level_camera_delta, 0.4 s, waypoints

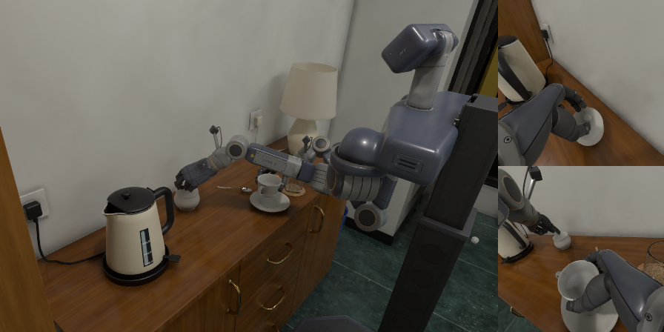R 123 639 1084, -39 65 -65, -86 1 52, 77, tips 15 2 125, 20 94 125, 4 93 126, -12 90 122, -28 91 109. L -162 624 1029, -29 85 44, 84 0 54, 30, tips 15 -24 124, 23 -69 126, 6 -69 125, -10 -40 66, -21 -39 60. Camera 1529, 4 47 88, 100 -8 0

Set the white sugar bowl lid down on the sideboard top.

R500499500500500500485t501511501i500489501m500499500r500500500l500501499 L496509505500500500500t500500500i500500499m500500500r500500500l500500500
